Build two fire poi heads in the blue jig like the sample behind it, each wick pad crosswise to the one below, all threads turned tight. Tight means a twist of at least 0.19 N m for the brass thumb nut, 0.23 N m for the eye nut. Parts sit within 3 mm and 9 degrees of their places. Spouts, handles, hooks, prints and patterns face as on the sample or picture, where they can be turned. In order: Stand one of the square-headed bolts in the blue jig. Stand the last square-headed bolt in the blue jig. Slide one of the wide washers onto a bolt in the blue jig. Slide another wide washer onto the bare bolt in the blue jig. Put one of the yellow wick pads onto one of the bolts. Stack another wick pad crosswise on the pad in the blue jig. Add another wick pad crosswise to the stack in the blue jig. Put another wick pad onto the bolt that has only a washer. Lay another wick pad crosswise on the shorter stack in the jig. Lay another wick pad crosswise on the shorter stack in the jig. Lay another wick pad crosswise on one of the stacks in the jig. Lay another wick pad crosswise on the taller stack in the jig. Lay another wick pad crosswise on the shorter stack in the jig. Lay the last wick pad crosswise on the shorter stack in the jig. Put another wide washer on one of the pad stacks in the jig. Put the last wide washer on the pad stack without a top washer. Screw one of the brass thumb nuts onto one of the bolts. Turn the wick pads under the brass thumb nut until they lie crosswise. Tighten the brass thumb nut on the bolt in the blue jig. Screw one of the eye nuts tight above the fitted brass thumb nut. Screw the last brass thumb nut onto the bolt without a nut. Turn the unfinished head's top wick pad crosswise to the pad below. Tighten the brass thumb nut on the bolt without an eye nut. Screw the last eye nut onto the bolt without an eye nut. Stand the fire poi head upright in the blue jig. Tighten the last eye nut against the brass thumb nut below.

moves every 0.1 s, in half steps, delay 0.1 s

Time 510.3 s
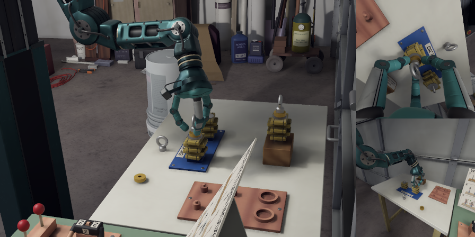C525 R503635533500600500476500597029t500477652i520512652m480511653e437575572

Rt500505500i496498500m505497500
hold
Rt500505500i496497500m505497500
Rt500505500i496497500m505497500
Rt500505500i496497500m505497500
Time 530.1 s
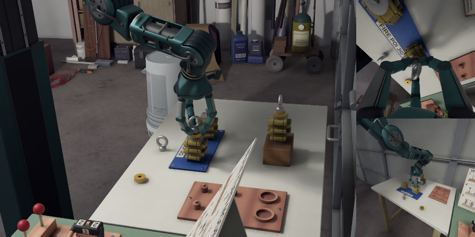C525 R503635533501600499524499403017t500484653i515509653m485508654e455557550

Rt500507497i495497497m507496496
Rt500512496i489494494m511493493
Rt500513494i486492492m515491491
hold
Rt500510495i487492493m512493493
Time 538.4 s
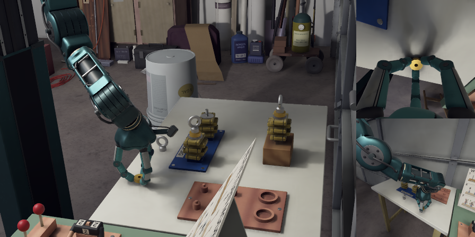C525 R467657511500600500451500413023t500482652i518510652m483510652e428569546

R519460497495480498500
R538452495491458496500
R553452494490440494500
R565456492488428495500
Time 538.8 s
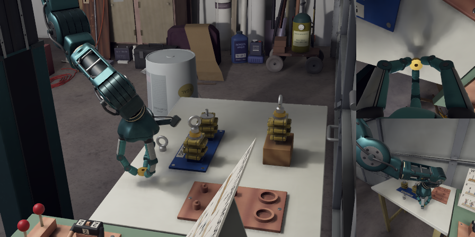C525 R471651510502600496465498406023t500482652i518510652m483510652e429570547

R567464496489422496500
R566468498488418499500
R564468499488418499500
R562472503487418502500
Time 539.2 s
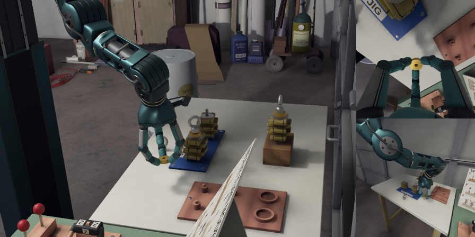C525 R485642509509599491520490403023t500482652i518510652m483510652e441562543

R559474506487416504500
R557474512487414504500
R555476513487414504500
R551478517487412504500
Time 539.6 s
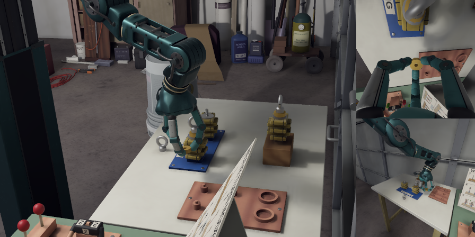C525 R498637510513598489573483434023t500482652i518510652m483510652e455552543

R548478521487412506500
R542480526486412507500i481489489m517491491
R540478527486412507500
R534482532486410507500
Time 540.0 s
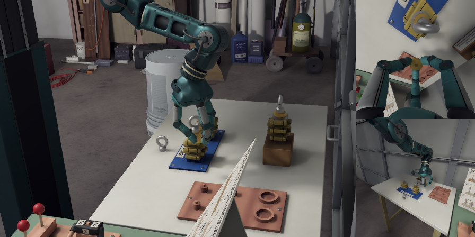C525 R508632514517598489598483493023t500482652i518510652m483510652e462550550

R532482533484410508500m517491491
R526486539485410510500m517492491
R523484542487410509500m517492491
R518486545487410509500m517492491
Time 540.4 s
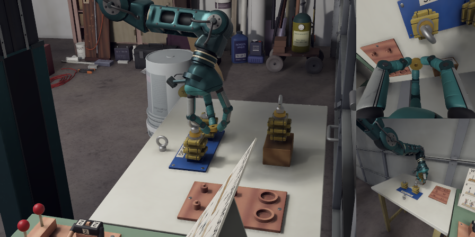C525 R515628521517598490582491556023t500482652i518510652m483510652e459558561

R512486547487412509500m517492491
R508488552489412510500m517492491
R506488553489412510500m517492491
R503490555491412509500m518492491
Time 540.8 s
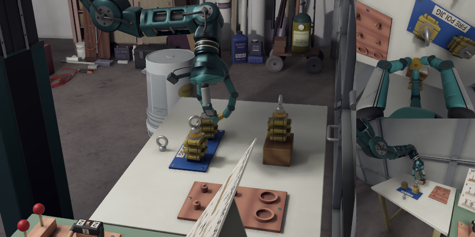C525 R518625532516598492531502595023t500482652i518510652m483510652e451567571

R498492559491412509500m518492491
R494492561492414511500m518492491
R490492561494414510500m518492491
R488494562495414512500m518492491
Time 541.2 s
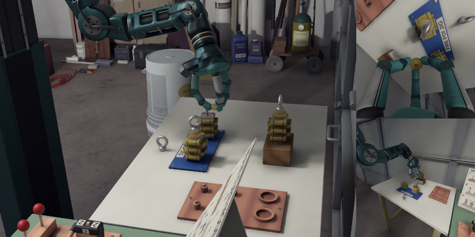C525 R518624544513599495468509594023t500482652i518510652m483510652e440573576

R486498563496416511500m518492491
R485502563499420512500m518492491
R484504557500428513500m518492491
R486508545500444513500m518492491
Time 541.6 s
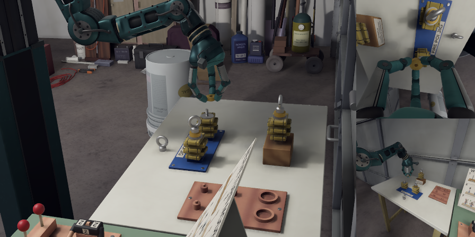C525 R515623559506600499415505552023t500482652i518510652m483510652e432577579

R490512529501462511500m518492491
R495510516503480505500m518492491
Ri480489488m518492491
Rm518493491
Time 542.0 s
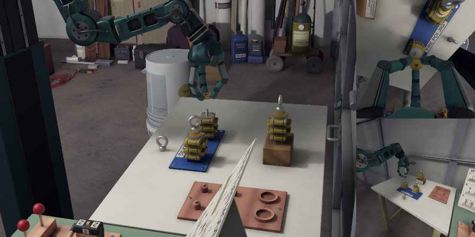C525 R513625565500600500405500531023t500482652i518510652m483510652e432577580

Rm518493491
R499502498i481489489m518493491
R499514498m518493491
R499528498m518493491
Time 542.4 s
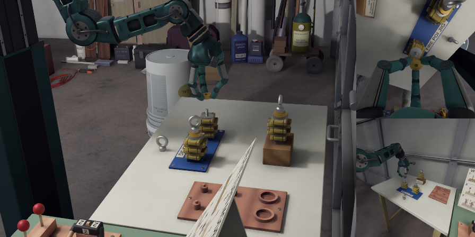C525 R513625565500600500405500531023t500482652i518510652m483510652e432577580

R499536498m518493491
R499532498m518493491
R499522498m518493491
R500514500m518493491
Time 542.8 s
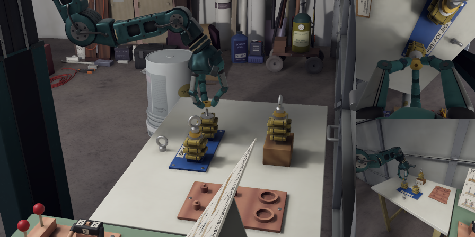C525 R513632564500600500405500531023t500482652i518510652m483510652e431577580

R500510500m518493491
R500508500m518493491
R500504500m518493491
Rm518493491
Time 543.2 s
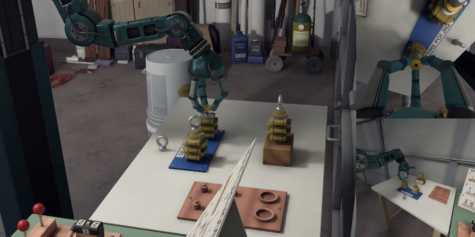C525 R513634564500600500405500531023t500482652i518510652m483510652e431577579

Rm518493491
Rm518493491
R500500500m518493491
R500504500m518493491
R500508500m518493491
R500510500m518493491
